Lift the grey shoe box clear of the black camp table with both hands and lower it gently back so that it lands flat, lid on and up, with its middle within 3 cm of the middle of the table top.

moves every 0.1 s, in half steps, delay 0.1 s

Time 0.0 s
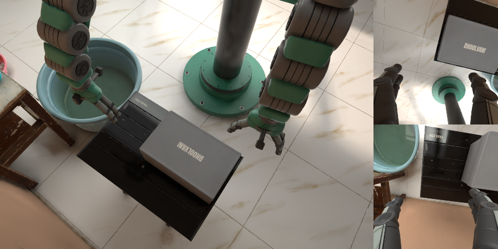C563 R428691359500600500592500461126t500425646i512574647m488574647e453582403 L552678329500600500408500539126t500575645i512426647m488426647e567561368

hold
R505506503499508494500t500506500i500494500m500494500 L503508492499502502500
R513516509498520489500t500512500i500489500m500489500 L511520481498508503500
R525530517497536479500t500511500i500489500m500489500 L519538465497512505500
R535540523497550472500t500509499i500490499m500490499 L524550451493516507500
R541548528496558466500t500507500i500490500m500490500 L526562447492520509500
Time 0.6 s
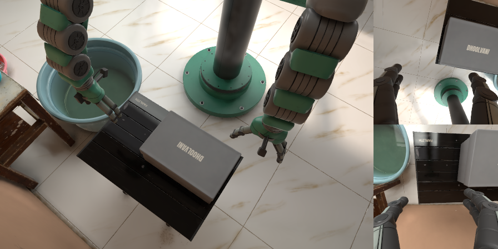C563 R432695361510599498583490445108t500437646i512562647m488562647e450584404 L555683324497600499410498545126t500575645i512426647m488426647e570565365

R543550529496562466500t500506500i500496500m500496500 L527566446492522509500
R542552531495562465500t500506500i500496500m500496500 L527566446492522509500
R545554530496560463500t500504501i500493500m500493500 L525566445492520509500
R540554527495560465500t500497500i500498500m500498500 L525570449492520509500
R540554527496560466500t500501500 L525570449490522508500
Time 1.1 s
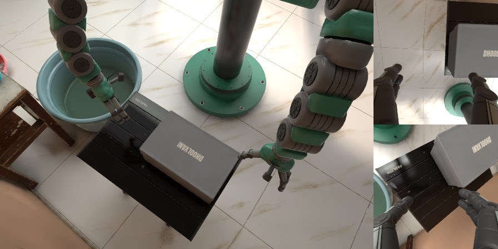C563 R444708368534592481537469412089t500445646i512552647m488552647e442594414 L561700309489599494421495560126t500575645i512426647m488426647e579581355

R543556526496560466500t500511500i500492500m500492500 L524572451490522508500
R539556524495560465500t500502500i500501500m500501500 L521574454492522509500
R540560522496560463500t500499499 L519578457492520509500
R538560519495560465500e495576547 L515578460491520510500
R530556513496554471500e494568537 L510576468492518509500
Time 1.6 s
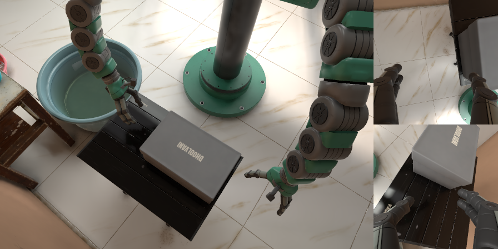C563 R455723373544578456476463410088t500447646i512552647m488552647e437609428 L567719297480598491434493575126t500575645i512426647m488426647e585603348

R522550510496546473500t500499500e495560525 L505566479493516507500
R517540504497534479500e500550514 L499552490494512506500
R507526500499524487500e501534506 L497534498495508504500
R503514499499514494500e501518503 L498520503
R500506500499506497500e502508501 L499508502497502501500
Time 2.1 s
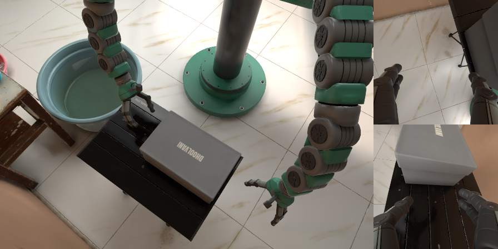C563 R459733375540569440442469425090t500446646i512553647m488553647e437623434 L567732293474596489443494582126t500575645i512426647m488426647e588619345

L500502500
R503500499
hold
R506512492 L490512501
R511530476 L474530499
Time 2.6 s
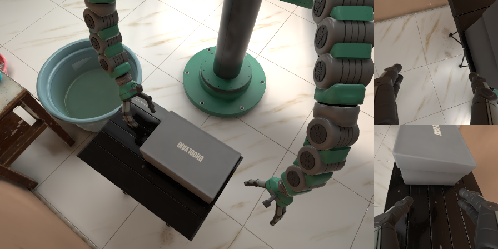C563 R459733374540569439441469426090t500446646i512553647m488553647e437624434 L567732294474596489443494582126t500575645i512426647m488426647e589620345

R522548460 L454548503
R533556447 L438556509
R541546446 L437546515500502500500
R542530456 L445528521
R532510466 L459510521
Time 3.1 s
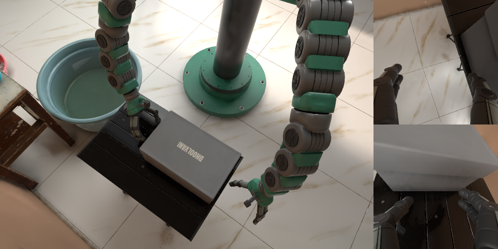C563 R467745363541569440441470425090t500446646i512553647m488553647e449636422 L554744296474596490444494583126t500575645i512426647m488426647e580631347

R525504481 L472502517
R517500490 L484500509
R512500493
L494504506t500508497
Ri500498500 Lt500511496
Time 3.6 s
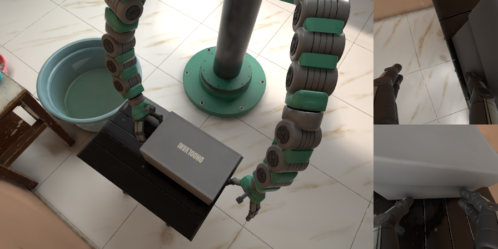C563 R471745360540569439440469426090t500446646i512554647m488553647e455637418 L550744298474596489444494583124t500567648i512426647m488426647e576630348

Rt500499500 Lt500513495
R508494496 L494498506t500514494
R508486496 L493490507t500515494
R508468496 L493470507t500517493
R506446494i500498501 L493450507t500519492
R507426493i500497501 L493432507t500520491
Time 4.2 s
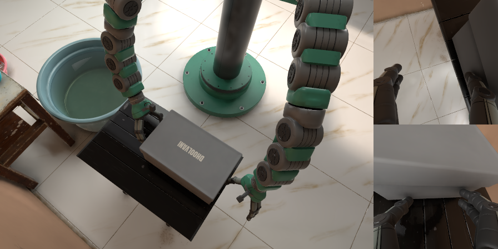C563 R471741360539569439440469426090t500446645i512554646m488553647e454634419 L550740298474596489444495583125t500568648i512426647m488426647e576627348

R509418494 L492420504t500521490
R509426494 L492426504t500522490
R509444494 L494446506t500523489
R511466495 L494468506503498502500t500523489
R512486496 L493490507t500523488
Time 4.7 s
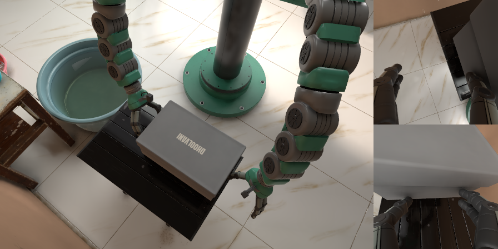C563 R470724360539569439440469426091t500445645i512553647m488553647e447618424 L550723298474596488444495583126t500570648i512426647m488426647e577611348

Rt500501500 Lt500524487
L490502508
Lt500524487
Lt500524486
R501500496t500501501 L482502509t500525486
R484500499 L465504513
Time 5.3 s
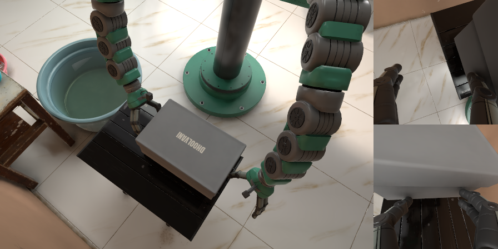C563 R470724360539569440440469426091t500445645i512553646m488553647e446616425 L550722298474596489444495583126t500573646i512426647m488426647e577609348

R462502503 L443506517t500524486
R444506508 L422512522
R433516510501500498500 L411522525504498501500t500523486
R431526509t500502500 L408534525
R435536507 L413544526
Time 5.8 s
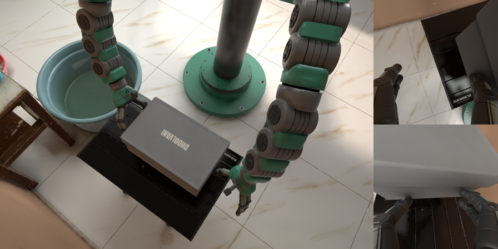C563 R455726363540570440441470425091t500445646i512553647m488553647e438618427 L536725300474596490444494583126t500576645i512426647m488426647e568612350

R439544507500500500500 L417548523
R456550504 L432552519
R473550501e494554491 L450556517t500521488
R492546497 L468550515
R502540494 L478542512t500520488
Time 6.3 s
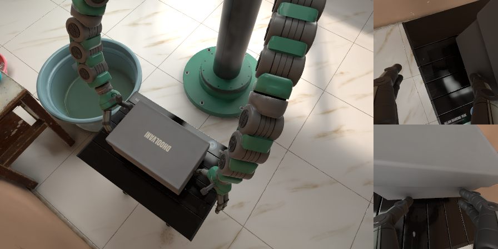C563 R440737366539570441441470425090t500446645i512554646m488553647e432630427 L521737303474596490444493583126t500577645i512426647m488426647e556625353

R510530492i500496501 L486534510
R513526495 L488526511t500519488
R513520495 L489518509t500519489
R513514492 L489516509
R511510491 L489514509
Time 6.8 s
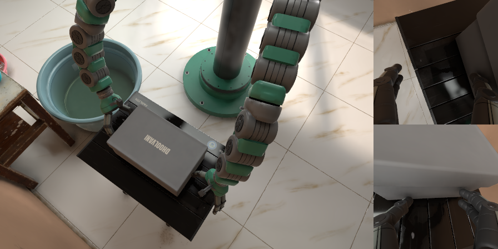C563 R440744366539570441441470425090t500446645i512554647m488553647e433638426 L521744303474596490444493583126t500576644i512426647m488426647e555633353

R510510492t500502501 L489512509t500519490
R505508496 L498508503
R499504502 L512506493
R496502502i500496500 L516506491t500517490
Lt500511493
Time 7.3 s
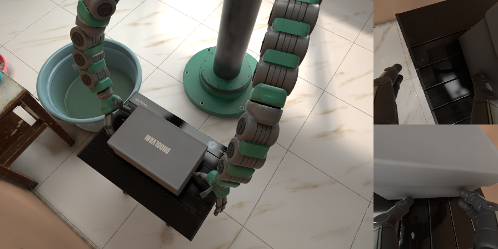C563 R440746367540570441441470425089t500447646i512552647m488553647e433640426 L522746302473596490444493583126t500586640i512426647m488426647e556636353

R498500499500500500500 Lt500503497
Ri500502500 Lt500499500
Ri500503500 Lt500496502
Rt500500499 Lt500495503
Lt500493504
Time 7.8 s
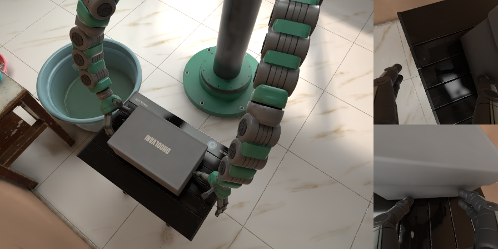C563 R439746367540570441441470425088t500447646i512552647m488553647e433640426 L523746302473596490444493582126t500587639i512426647m488426647e557637353

R491498506t500493500i500507500m500506500 L509498494t500491505
R477498516t500487500i500512500m500512500 L522498486t500492504
R461486529t500484500i500516500m500516500 L540486476t500494503
R448468542t500485500i500513500m500513500 L552468470
R447442546i500510499m500509499 L552440473
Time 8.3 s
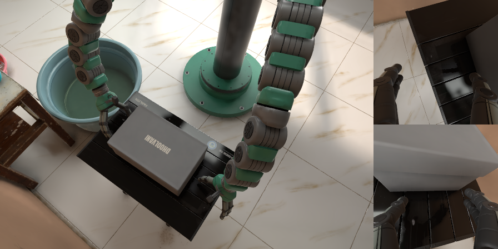C563 R434744371540570441441470425118t500432646i512567647m488567647e430640428 L528744299473596490444493582126t500576645i512426647m488426647e560636351

R454418544t500495500 L542418485
R468406534i500502500m500502500 L529406493
R474408528 L518406495
R484424520 L510424499
R488442514 L506442499
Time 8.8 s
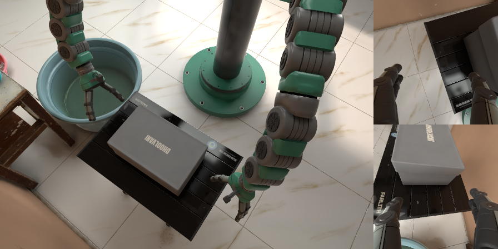C563 R424723380539570440441470425126t500425646i512574647m488574647e420621441 L537723295473596490443493582126t500575646i512426647m488426647e568617349

R492466509 L504468501
L503486499
hold
L499500502
hold
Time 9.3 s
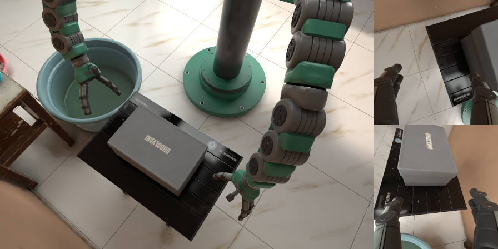C563 R423717382540570441441470425126t500425646i512574647m488574647e417613445 L538718295473596490444493582126t500575646i512426647m488426647e569609349

hold
hold
hold
hold
hold
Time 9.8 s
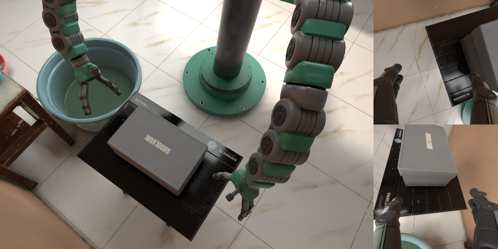C563 R423717382540570441441470425126t500425646i512574647m488574647e417613445 L538717296473596490444493582126t500575646i512426647m488426647e569609349

hold
hold
hold
hold
hold
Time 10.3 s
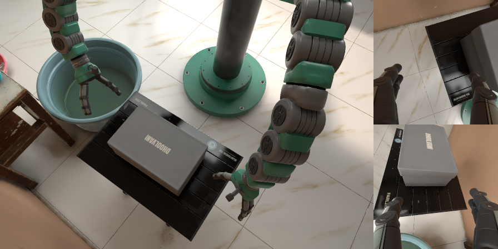C563 R423717382540570441441470425126t500425646i512574647m488574647e417613445 L538717296473596490444493582126t500575646i512426647m488426647e569609349

done
